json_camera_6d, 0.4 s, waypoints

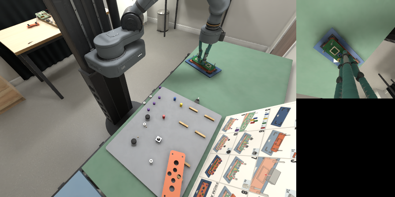R 335 -235 827, 6 62 78, -82 48 -32, 20. Base. Camera 572, -5 -62 -78
{"arm": {"position": [0.335, -0.235, 0.827], "rotation": [0.573, 0.619, -0.537, -0.817, 0.483, -0.316], "gripper": 0.020}, "base": [0.000, 0.000, 0.000]}

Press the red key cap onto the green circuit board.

{"arm": {"position": [0.321, -0.238, 0.795], "rotation": [0.574, 0.619, -0.536, -0.816, 0.483, -0.317], "gripper": 0.020}, "base": [0.000, 0.000, 0.000]}
